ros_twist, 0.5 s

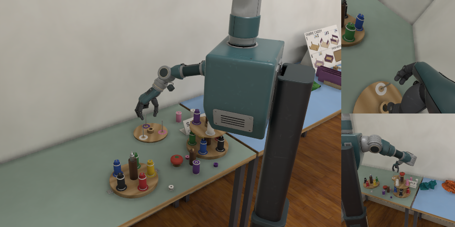R 538 -359 124, 0 1 -100, 71 71 0, 49, tips 15 15 125, 24 79 125, 6 79 125, -10 40 66, -21 39 60. Base. Camera -110 793 885, 36 -79 -50, -91 -41 -1

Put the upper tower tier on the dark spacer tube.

twist: {linear: {x: 0.015, y: -0.051, z: -0.051}, angular: {x: 0.00, y: 0.00, z: 0.00}}
gripper: {position: 0.049}
thumb: {thumb_x: 0.000, thumb_y: 0.000, thumb_z: 0.000}
index: {index_x: 0.000, index_y: 0.000, index_z: 0.000}
middle: {middle_x: 0.000, middle_y: 0.000, middle_z: 0.000}
ring: {ring_x: 0.000, ring_y: 0.000, ring_z: 0.000}
little: {little_x: 0.000, little_y: 0.000, little_z: 0.000}
cmd_vel: {linear: {x: 0.000, y: 0.000}, angular: {z: 0.000}}
